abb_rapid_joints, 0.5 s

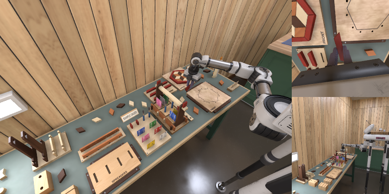R joints 65 87 -84 102 -92 96 117, 731 -126 103, 0 0 -100, -98 -17 0, 17. Torso joints 674. Base. Camera 258 570 809, 58 -37 -72, -57 -82 -4
MoveAbsJ [65.3,87.1,-84.4,102.4,-91.8,96.0,116.8], vmax, fine, tool0;
g_MoveTo 16.9;
Set_torso [673.9];
Set_base [0.0,0.0,0.0];

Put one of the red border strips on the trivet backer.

MoveAbsJ [84.7,86.8,-83.9,114.6,-90.5,96.8,97.6], vmax, fine, tool0;
g_MoveTo 10.0;
Set_base [-0.1,0.1,0.0];
